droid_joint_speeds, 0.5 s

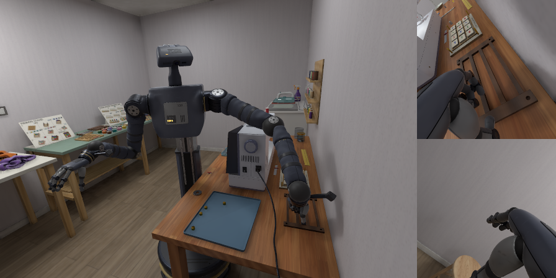R joints -20 18 28 132 24 -50 4, 449 -410 233, 52 -11 -85, 83 -17 53, 96, tips 15 -12 123, 21 106 124, 4 106 125, -13 107 122, -28 104 102. L joints 63 50 -100 49 -98 90 -12, 439 556 39, 3 9 -100, 96 -29 0, 24, tips 16 -20 106, 17 -74 107, 6 -44 74, -10 -40 66, -21 -39 60. Torso joints 750. Base. Camera 1161 228 644, -95 -6 -30, -4 100 -7

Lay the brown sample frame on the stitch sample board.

[0.00, 0.00, 0.00, 0.00, 0.00, 0.00, 0.00, 0.00, 0.000, 0.000, 0.000, 0.000, 0.000, 0.000, 0.000, 0.000, 0.000, 0.000, 0.000, 0.000, 0.000, 0.000, 0.000, -0.06, -0.12, 0.00, -0.22, 0.01, -0.05, -0.09, 0.75, 0.000, 0.000, 0.000, 0.000, 0.000, 0.000, 0.000, 0.000, 0.000, 0.000, 0.000, 0.000, 0.000, 0.000, 0.000, 0.000, 0.000, 0.000, 0.000]
